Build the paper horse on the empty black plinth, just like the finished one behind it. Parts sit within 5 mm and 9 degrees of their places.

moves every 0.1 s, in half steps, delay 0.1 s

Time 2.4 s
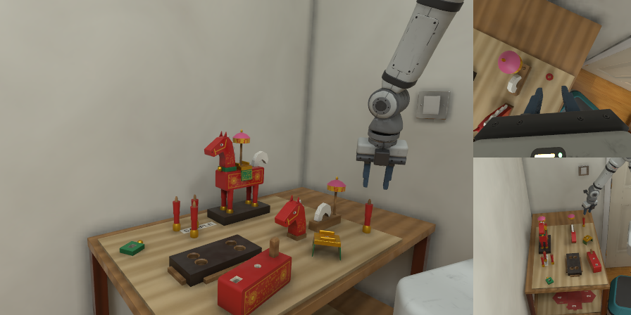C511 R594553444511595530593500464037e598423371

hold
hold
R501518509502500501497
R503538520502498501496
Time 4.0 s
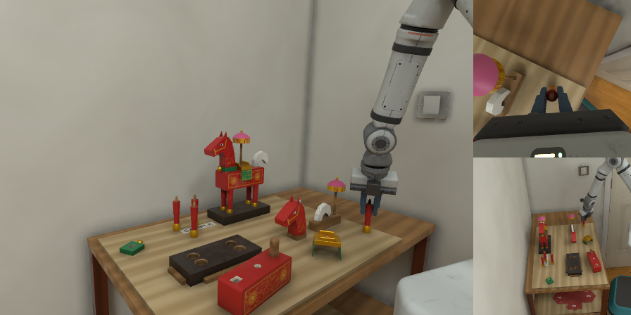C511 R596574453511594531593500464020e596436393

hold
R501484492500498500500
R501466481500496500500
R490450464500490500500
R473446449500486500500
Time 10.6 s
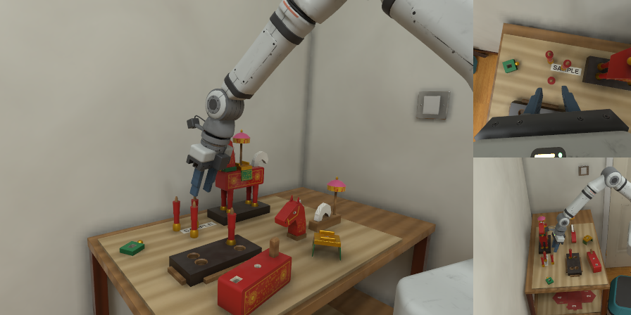C511 R478556435474594520559500581038e551445377

R495516502500500500497
R487534506500500500496
R484550509
R483556511
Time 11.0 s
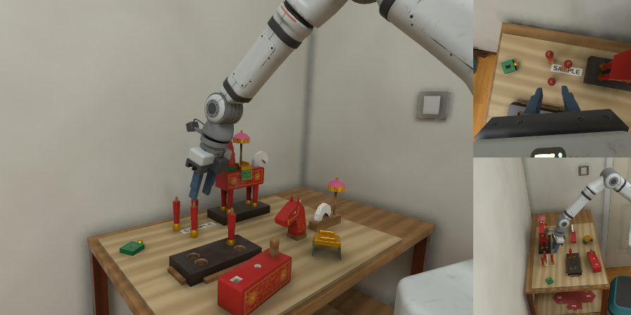C511 R477561436474594520559500581034e547449379

R486550509499500502497
R488538508
R493530506500500500497
R494524504
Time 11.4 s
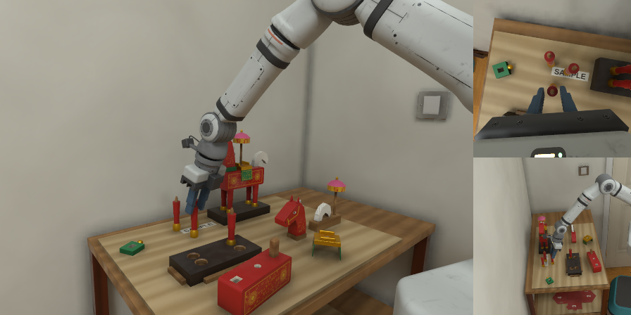C511 R474571438473594519559500581028e543456383

R495516502500500500497
hold
R501500498500500500497
hold
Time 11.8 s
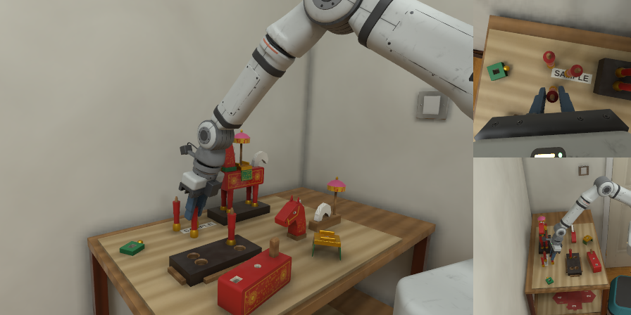C511 R473574439473594519559500581022e542457383

R500500500500500500497
hold
hold
hold
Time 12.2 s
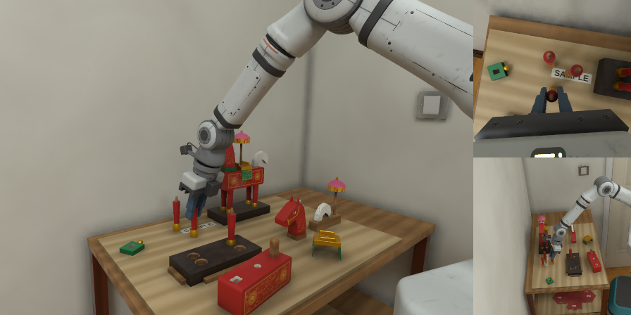C511 R473574439473594519559500581020e542457383

hold
R502484494500498500500
R504470484500496500500
R505460464500492500500
R508462441500488500500
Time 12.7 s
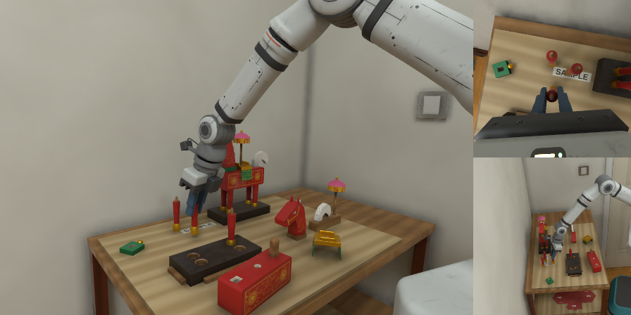C511 R474569435473594518557500582020e544453381

R509464422500484500500
R511468410497482501500
R512476406497482501500
R512482408498482499500
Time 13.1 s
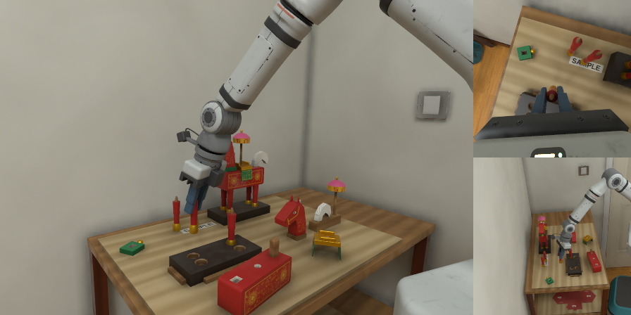C511 R476562417470594514546501589020e548443371

R511492416498484499500
R509500431500488500500
R506514455500492500500
R503520480
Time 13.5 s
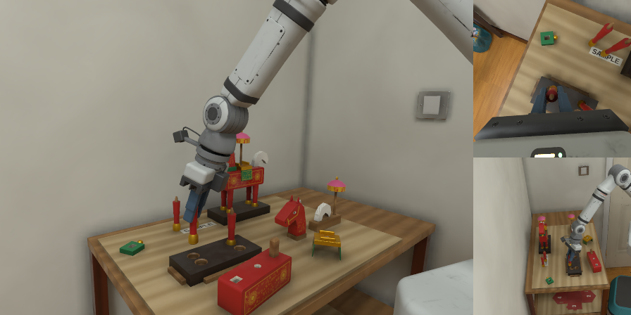C511 R477562402469594512537501593020e550439364

R500516494498498499500
hold
R500500500
hold
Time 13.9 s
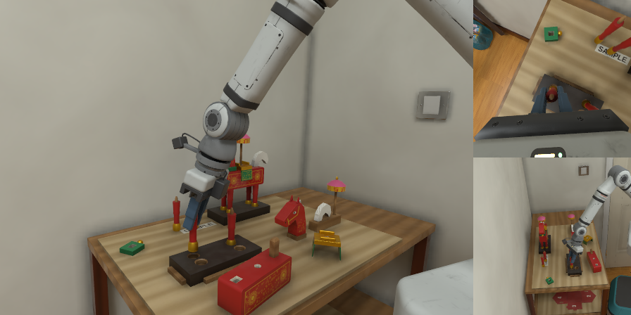C511 R478564401469594511537502593020e549440364

hold
R500508500
R500516500
R500522500
R500524500
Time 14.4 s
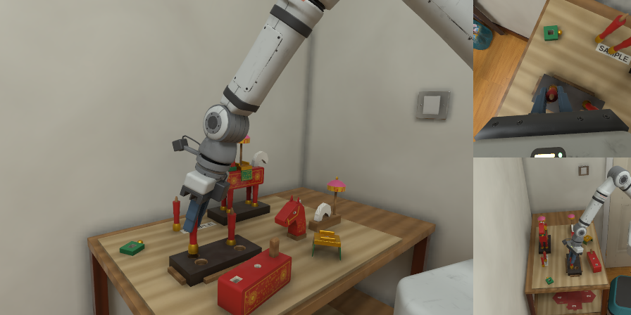C511 R478566401469594511537502593020e548441365

R500520500
R500512500
R500506500
hold
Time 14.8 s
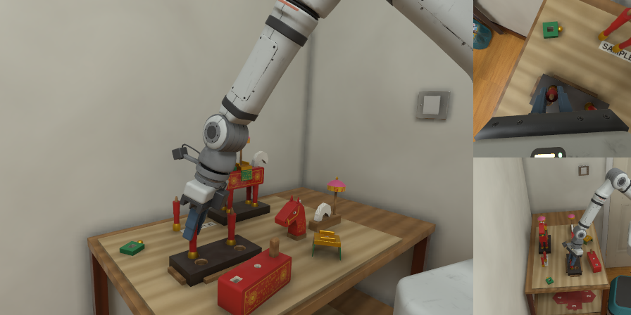C511 R477571401469594511537502593020e546443366

hold
R500500500500500500512
hold
hold
hold
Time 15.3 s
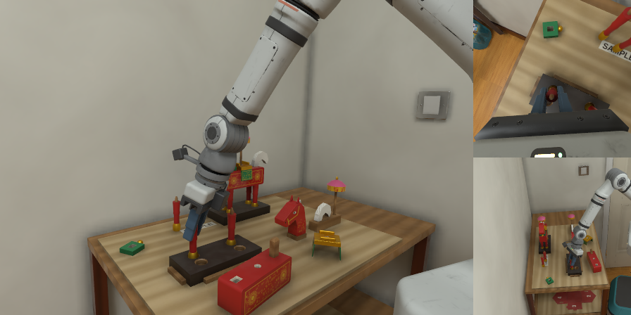C511 R477571401469594511537502593023e546443366

hold
hold
hold
hold
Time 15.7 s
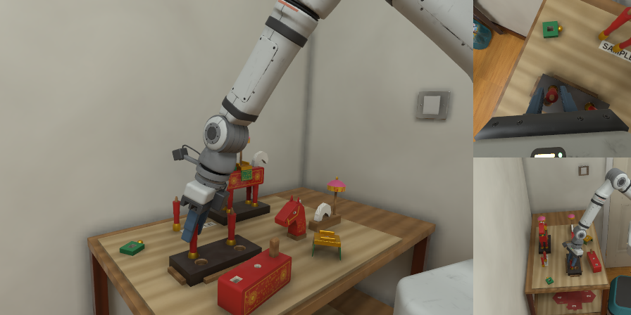C511 R477571401469594511537502593032e546443366

hold
R507482498
R513462494
R520440493
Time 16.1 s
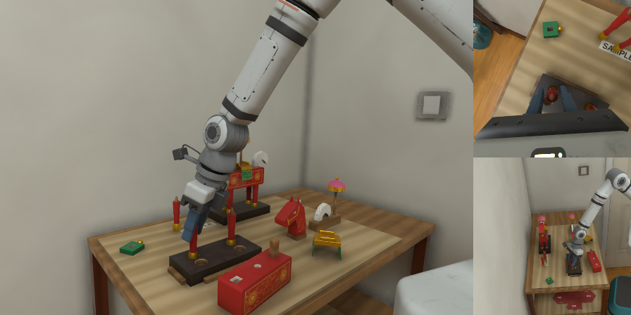C511 R478568401469594511537502593032e548440365

R521432495
R513440509
R500456528500500500505
R482472557
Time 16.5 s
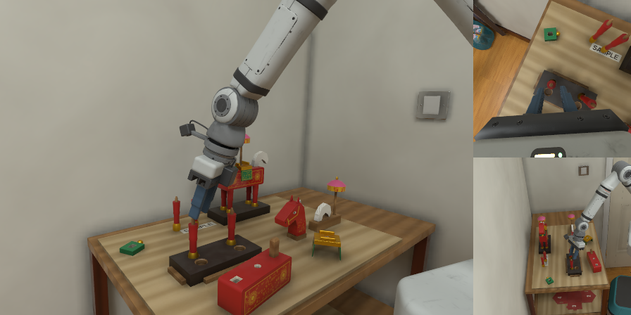C511 R482556401469594511537501593032e555434362

R470480583
R465490596
R462496599
R460500598503500499500
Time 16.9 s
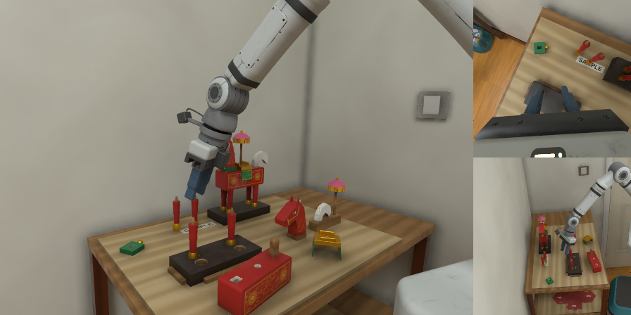C511 R477552417469594511537502593037e553438369

R460504598
R463510591
R469514580502500501500
R477518555
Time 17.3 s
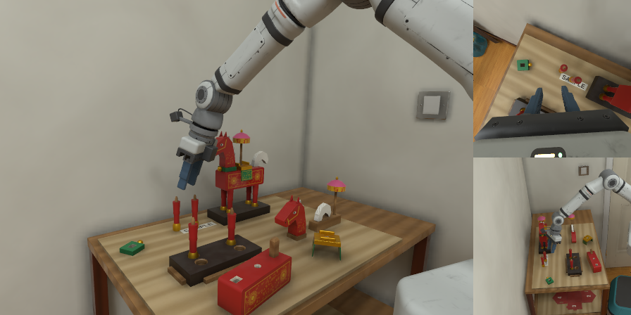C511 R468553440470595511536501593037e546453382

R486518535
R494512515
hold
hold
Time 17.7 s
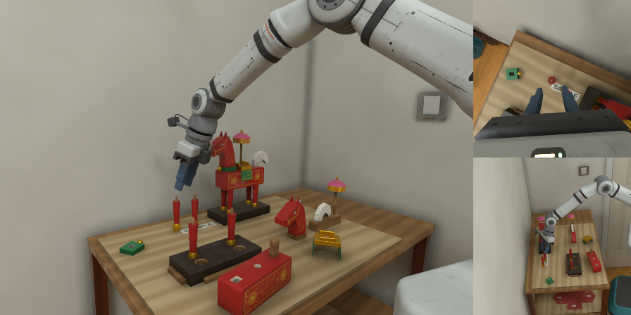C511 R465556446469594512536500593037e544457386

hold
hold
R493516502500500500497
R488534504500500500496
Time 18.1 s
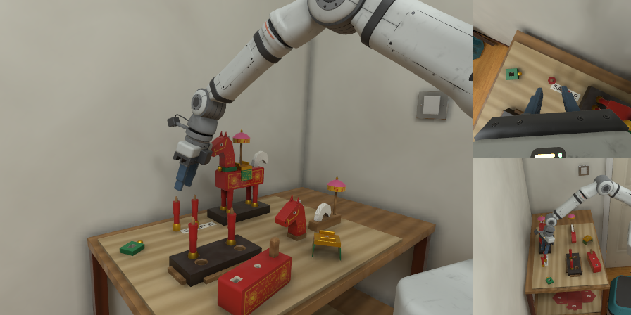C511 R465556446469594512536500593037e544458386

R483550506
R480554507500500500497
R485550505
R488540504500500500497
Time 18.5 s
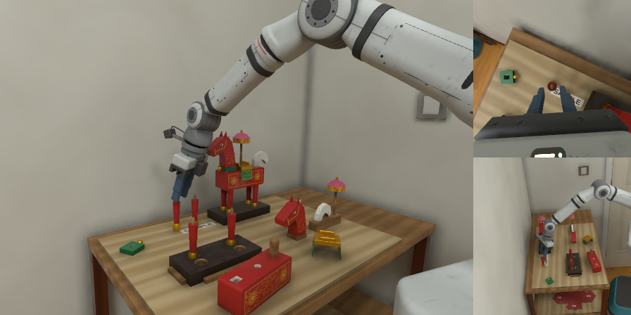C511 R461567448470595512536500593030e539466389

R490530505
R492524503502500501497
R496516500
R498504499500500500497
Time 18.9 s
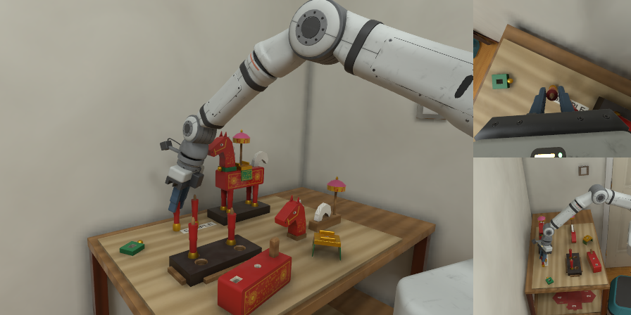C511 R459574448470594512536500593024e537470390

hold
R502500501500500500497
R502500501
hold
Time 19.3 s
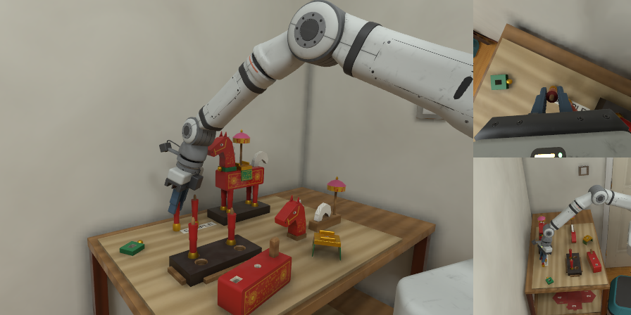C511 R459574448469594512536500593020e537470390

hold
R507482494
R516464487500504500500
R533444476499508502500
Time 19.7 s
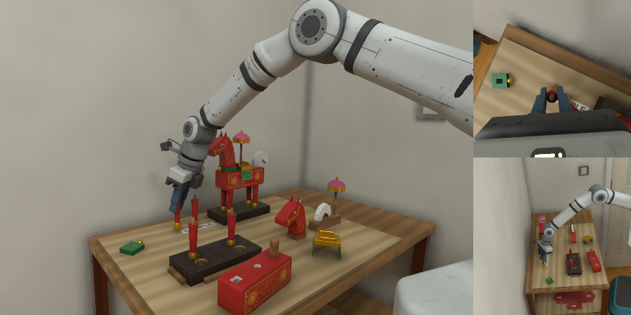C511 R460571448470594512537500593020e538469390

R548436465500512500500
R558430454500514500500
R563428447500516500500
R568430447498518499500
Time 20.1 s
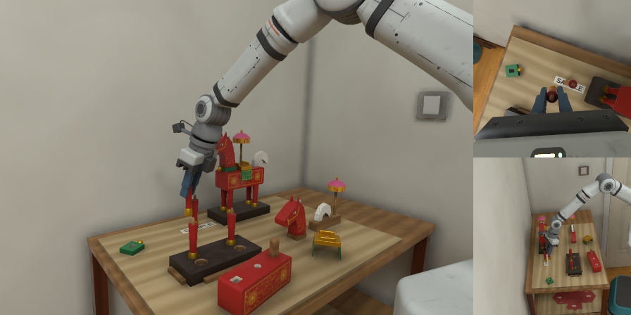C511 R471558439470594515545500589020e545453383

R570434446498520499500
R572440442498520499500
R572446440501520498500
R576454437501520498500
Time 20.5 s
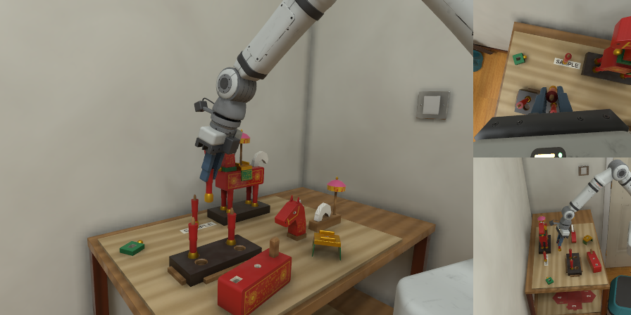C511 R486544427472594519558501582020e558436371

R578464436498518499500
R575488439498518499500
R566516446498516499500
R540554464498516499500
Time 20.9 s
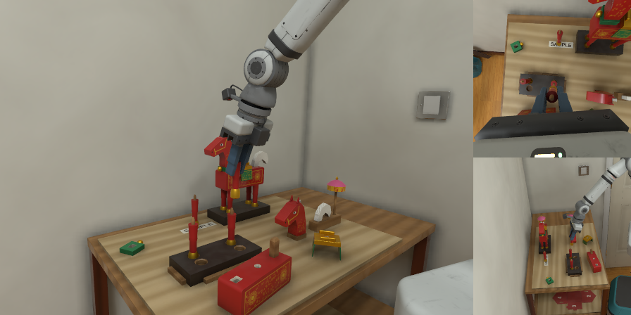C511 R502539414475594522568501573020e571425359

R517582483500516500500
R501594498501514498500
R491586507500512500500
R488566508500508500500
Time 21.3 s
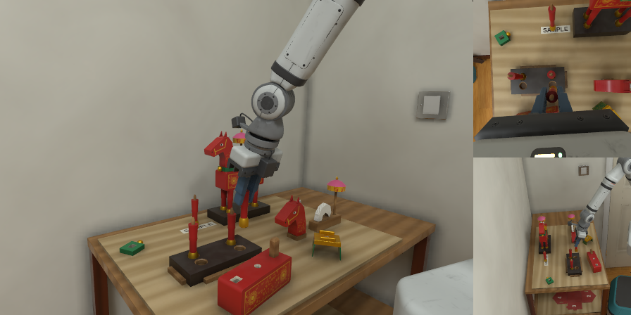C511 R504558411478594525577501564020e563430363

R492544505500504500500
R497522503
hold
hold
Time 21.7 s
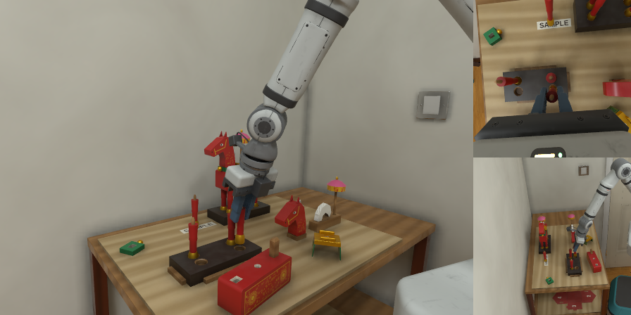C511 R503565412479594525578501563020e559434366

hold
R500508500498500499500
R500516500
R500522500
R501522498
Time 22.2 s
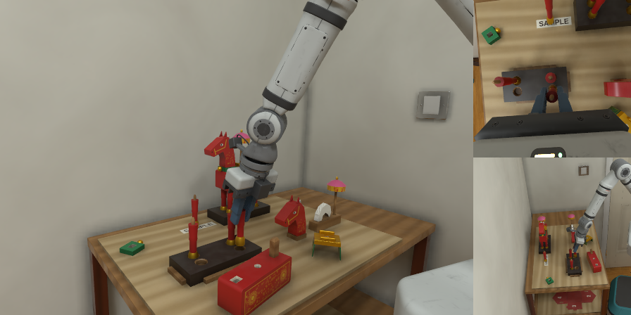C511 R503566412479595525578501563020e558435367

R501518498
R500514500
hold
hold
